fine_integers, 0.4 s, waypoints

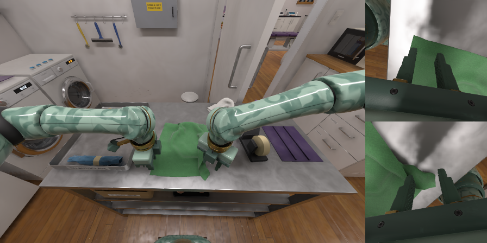R 370 -105 53, -1 0 -100, -62 -79 1, 38. L 374 113 55, -1 -1 -100, 100 0 -1, 30. Base. Head 0 45. Camera 163 0 478, 71 0 -71, 0 -100 0
37008,-10526,5299,29660,-10252,-167,3820,37390,11273,5466,-22192,-22218,212,3022,0,0,0,-1,7858

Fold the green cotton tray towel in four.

37051,-10598,5652,29640,-10238,-179,3820,37439,11316,5843,-22188,-22194,213,3022,1,3,1,-13,7860
